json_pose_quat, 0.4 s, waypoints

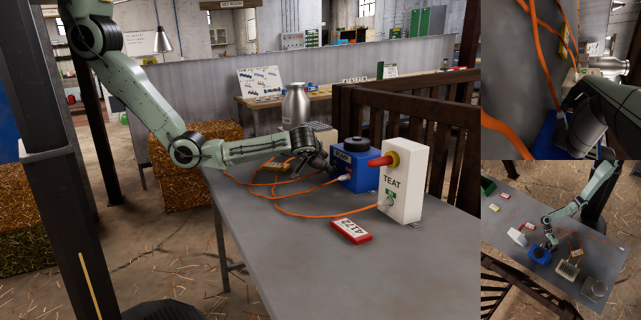R 670 -337 45, 70 -24 -67, 32 95 -1, 4, tips 21 39 129, 25 70 132, 8 54 75, -14 52 67. Base. Camera -130 -1016 482, 51 79 -34, 82 -57 -9
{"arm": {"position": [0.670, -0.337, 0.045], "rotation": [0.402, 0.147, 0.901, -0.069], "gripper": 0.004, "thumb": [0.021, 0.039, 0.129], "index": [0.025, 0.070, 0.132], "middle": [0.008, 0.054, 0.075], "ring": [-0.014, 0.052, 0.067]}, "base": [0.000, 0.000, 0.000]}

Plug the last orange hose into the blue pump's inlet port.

{"arm": {"position": [0.672, -0.337, 0.045], "rotation": [0.403, 0.147, 0.901, -0.070], "gripper": 0.000, "thumb": [0.022, 0.053, 0.122], "index": [0.027, 0.055, 0.123]}}
